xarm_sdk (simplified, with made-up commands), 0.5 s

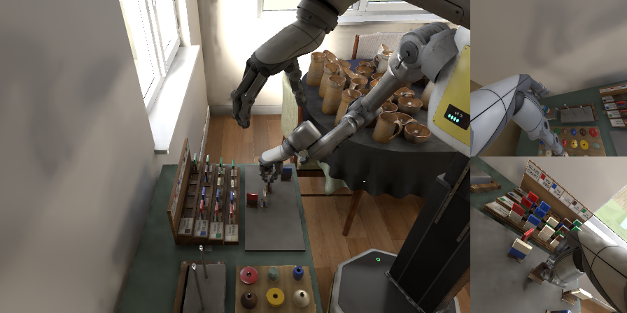R 457 -400 69, 3 -2 -100, 87 -49 4, 0, tips 17 40 134, 17 61 135, 7 48 68, -11 47 60. L 648 -89 599, 0 0 -100, -100 0 0, 104, tips 9 10 133, 25 -112 135, 6 -113 135, -11 -113 131. Base. Camera 898 336 888, -30 -71 -64, -91 41 -3
right.set_servo_cartesian([456.8, -400.0, 68.7, 177.8, 0.2, 60.3])
right.set_gripper_position(0)
right.move_thumb(16.8, 40.1, 133.9)
right.move_index(17.4, 61.0, 135.4)
right.move_middle(7.4, 48.3, 68.1)
right.move_ring(-10.7, 46.9, 60.2)
left.set_servo_cartesian([648.0, -88.6, 598.5, 179.9, 0.1, -90.0])
left.set_gripper_position(850)
left.move_thumb(8.8, 9.9, 133.1)
left.move_index(24.9, -112.5, 134.8)
left.move_middle(6.5, -112.6, 135.3)
left.move_ring(-11.4, -113.3, 131.3)
base.move(0.0, 0.0, 0.0)

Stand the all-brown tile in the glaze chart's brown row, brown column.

right.set_servo_cartesian([456.7, -399.7, 66.8, 177.5, 0.3, 60.6])
right.set_gripper_position(37)
right.move_thumb(15.6, 34.9, 134.0)
right.move_index(16.5, 66.1, 135.4)
right.move_middle(7.3, 47.5, 68.4)
right.move_ring(-10.7, 46.2, 60.5)
left.set_servo_cartesian([648.0, -88.6, 598.5, 179.8, 0.1, -90.0])
base.move(0.1, -0.1, 0.0)
